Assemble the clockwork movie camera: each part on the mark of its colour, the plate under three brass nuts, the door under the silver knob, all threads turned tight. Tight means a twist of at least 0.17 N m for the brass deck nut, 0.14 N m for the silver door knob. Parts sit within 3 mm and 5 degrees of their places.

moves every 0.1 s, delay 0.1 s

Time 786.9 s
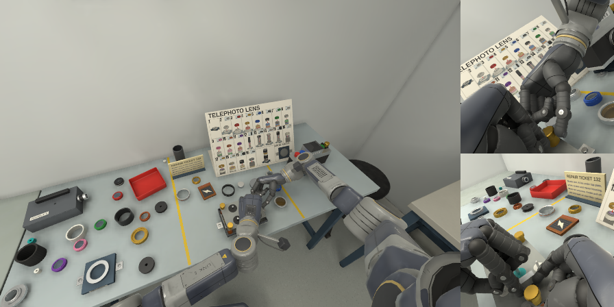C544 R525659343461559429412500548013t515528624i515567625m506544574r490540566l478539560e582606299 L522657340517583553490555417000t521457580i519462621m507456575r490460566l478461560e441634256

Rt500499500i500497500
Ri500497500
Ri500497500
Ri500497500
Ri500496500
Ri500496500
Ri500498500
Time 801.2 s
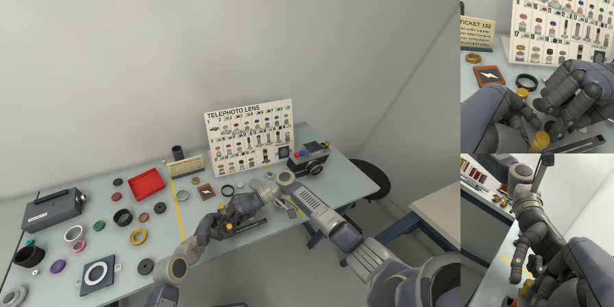C545 R499658321451583474420445475000t521544580i519539621m506543574r490540566l478539560e581620279 L496658319578559522527500404019t515477625i515430625m506456574r490460566l479461560e454628204

R492500495i498513505e497501500
Ri497515506e497501501
Rt500501500
Ri496520508
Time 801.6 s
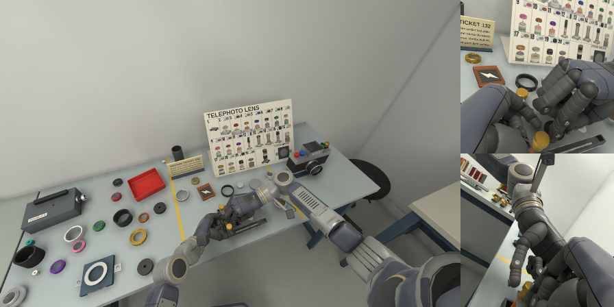C545 R498658320451583474420445475000t521544580i520535619m506543574r490540566l478539560e580620279 L496659318578559522527500404019t515477625i515430625m506456574r490460566l479461560e454628204

Ri496521508
R494501496i496522508 Lt500494500i499503500
Ri496522507 Lt500493500i499504500
Li500504500
R491500495i496522506 Lt500495500i500505500
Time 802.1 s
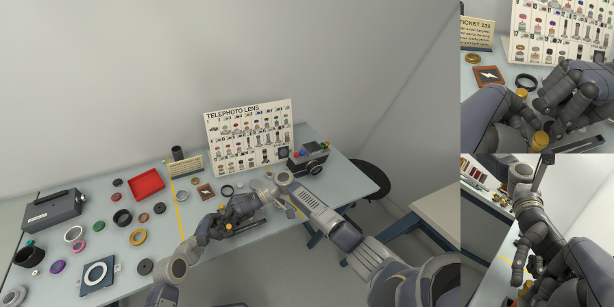C545 R498658320451583474420445475000t521543581i519538621m506543574r490540566l478539560e580620279 L495659318578559522527500404012t515472625i515433625m507456574r490460566l479461560e453628204

Ri496523507 Lt500495500i500505500
Ri496525507 Lt500501500i500505500
Ri496526507 Lt500501499i500505500
Ri495528507 Lt501490497i501507498
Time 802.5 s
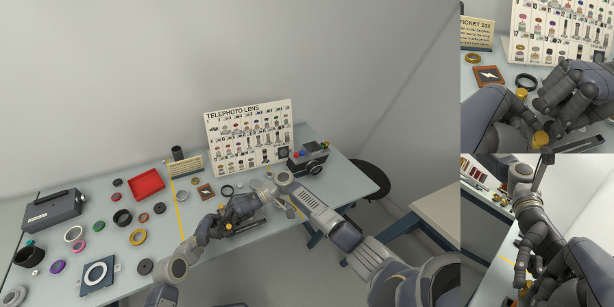C545 R498658320451583474420445475000t521543581i519537620m506543574r490540566l478539560e580620279 L495659318578559522527500404009t515471625i515437626m507456574r490460566l479461560e453628204

L498499499500500499500t503474491i504520492m500500497r500500497l500500498
Ri495528507 Lt504462484i506531484
R490500495i495529507 Lt505460481i507534481m500500497r500500497l501500497
Ri495530507 Lm500500497r500500497l501499497
Ri495532507 Li506534481m500500497r500500497
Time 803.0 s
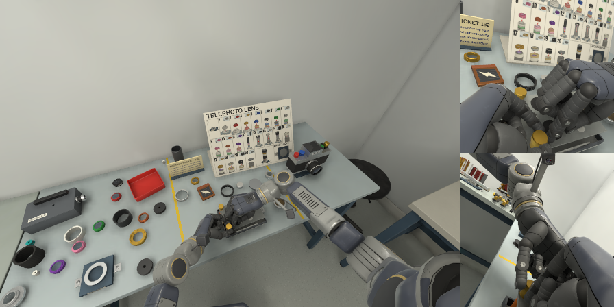C545 R498658320451583474420445475000t521543581i519539621m506543574r490540566l478539560e579620279 L496659318578559521526499404003t515466624i516440625m507456571r490460563l479461557e453628204

R489500495i495532507 L493499499t505464482m500500497r500500497l500500498
R488501495i494533507 Lm500500497r500500497l500500498
Ri494534507
R488501495i494536507 Lt504465482m500500497r500499497l500499498
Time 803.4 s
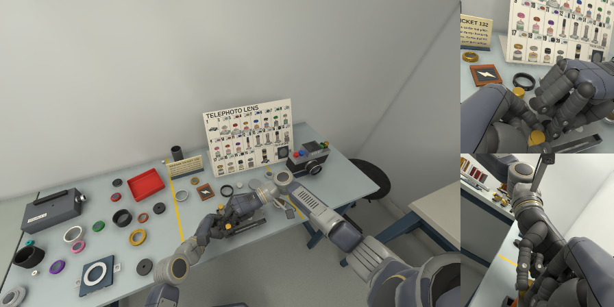C545 R497658320451583474420445475000t521543581i519539621m506543574r490540566l478539560e579620279 L496659318578559521526499404002t516465624i516440625m507456567r490460559l479460554e452628204

R487501496i494537507
Lm500500497l500499498
R487501496500500500500 L491498499501499500500
Lm500499498r499499499l500499499
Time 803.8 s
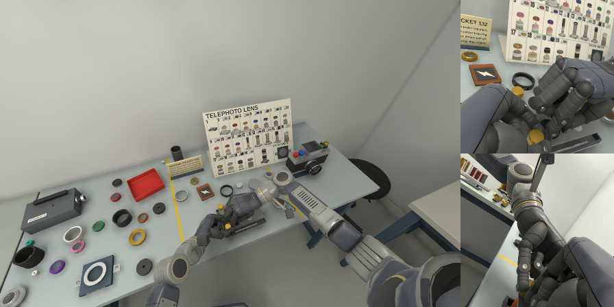C545 R497658320451583474420445475000t521543581i519539621m506543574r490540566l478539560e578620279 L496659318578559521526500404000t517463623i516442624m507456564r490459557l478459552e452628204

Ri494538507 Li506532483
R487501496i494537507 Li506532482r500498499
hold
Lt502468483
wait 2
Lt501483493i503517493
L489498499t500500501i500501500
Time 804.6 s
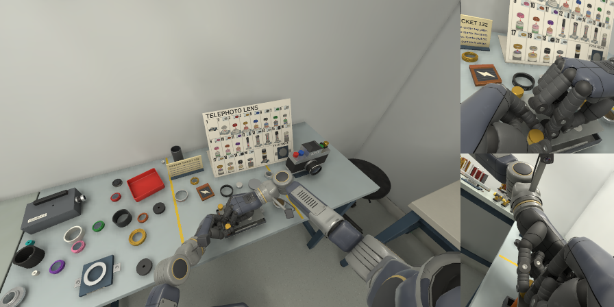C545 R497658320452583473420446475000t521543581i519538621m506543574r490540566l478539560e578620279 L496659318578559521527500404000t517463623i516441624m507455563r490457556l478458551e452628204

L489498499t500501500i500499500
Lt499502500i499498500
Ri493537508 L492499499t499501498i499498499
Lt498506499i499495499m500501503r500501502l500501501
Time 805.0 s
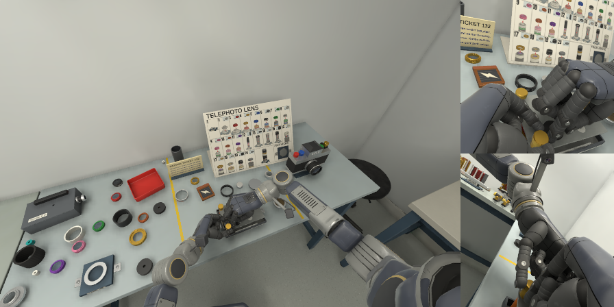C545 R497658320452584474420446475000t521543581i519537620m506543574r490540566l478539560e579620280 L494658319578559522527500404009t518470625i516437625m507455563r490457556l478458551e452628204

Ri493537508 Lt498506499i499493500m500501507r500503503l500500503
Ri493540509 L497500499t497506500m500501508r500502506l500501504
Lt499503501i500498501m500501507r500501504
Lt499500500i500501500m499500505l501502504
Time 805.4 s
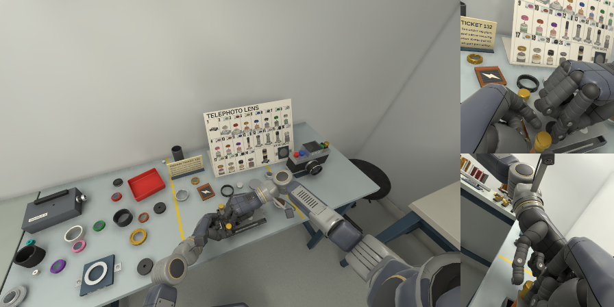C545 R497658320452584473420446475000t521543581i519537620m506543574r490540566l478539560e579620280 L494658319578559522527500404018t515476624i515430625m507456570r490460560l478459555e453628204

Lt500499500m499500502r500500502
Lt500499500m500499502l501501503
Lm500500501r500500502
Lr500500502l500500502
L496500499
Lr500500502
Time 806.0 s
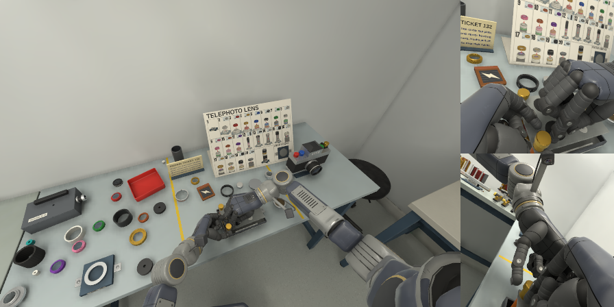C545 R497658320452584473420446475000t521543581i519537620m506543574r490540566l478539560e579620280 L494659319578559522527500404016t515475624i515431625m506457574r490460564l479461559e453628204

hold
hold
Lt500495500i500503500
R489502495
Li500504500
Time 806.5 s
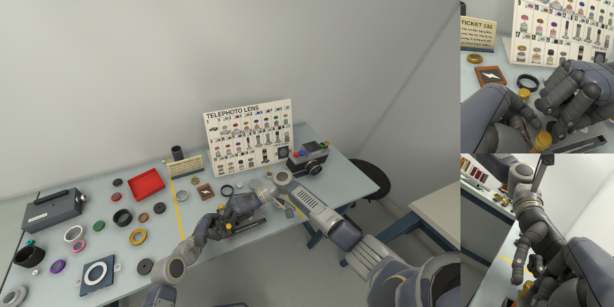C545 R497658320452584474420446475000t521543581i519537620m506543574r490540566l478539560e579620280 L494659319578559522527500404014t515473624i515432625m506457574r490460566l479461560e453628204

Lt500496500i500504500
Lt500501500i500504500
Ri493538508 Li500504500
Ri493540508 Li500504500
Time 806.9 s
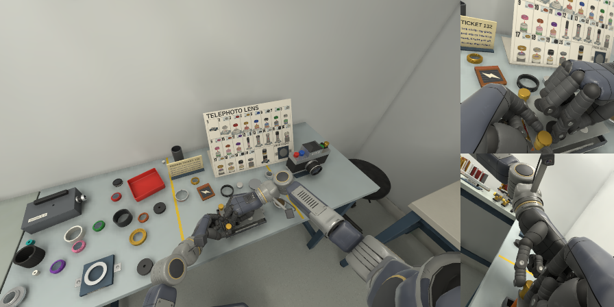C545 R497658320452584474420446475000t521543580i519537620m506543574r490540566l478539560e579620279 L494659319578559522527500404010t515472624i516437625m506457574r490460566l479461560e453628204

Li500504500
Lt501486496i502512496m500500499r500500499l500500499
Lt503472490i505525489m500500497r500500497l500500497
Lt504462482i507534480l501500497
Lt504464483i507534481m500500497r500500497
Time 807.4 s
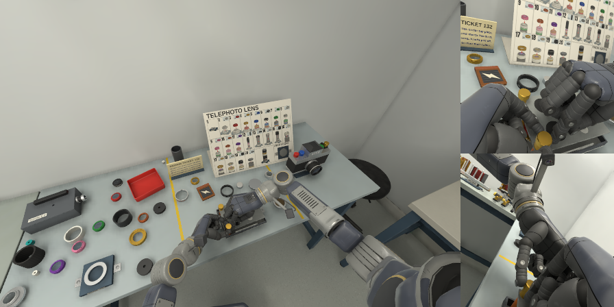C545 R497658320452584474420446475000t521543580i519538620m506543574r490540566l478539560e579620279 L494659319578559522527500404006t515469624i516440625m506457572r491460563l479461557e453628204

Lt504463483m500500497r499500497l501499498
Li507534481m500500497l501500498
Lm500500497r500500497l500500498
Lt505464483m500500497l500500498
L497499498500501500500m500500497r500499497l500500498
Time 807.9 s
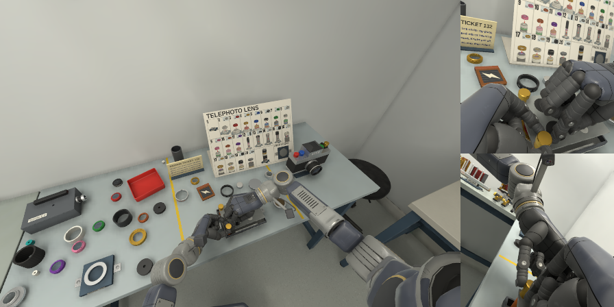C545 R497658320452584474420446475000t521543580i519538620m506543574r490540566l478539560e579620279 L494659319578559522527500404006t515469624i516440625m506456567r490460560l479460554e453628204

L496500499500507500500
R487501494 L496500501500513499500m500500497r500499498l500499498
Ri493540508 L497500502500516499500
Ri493540508 L497499501500516500500
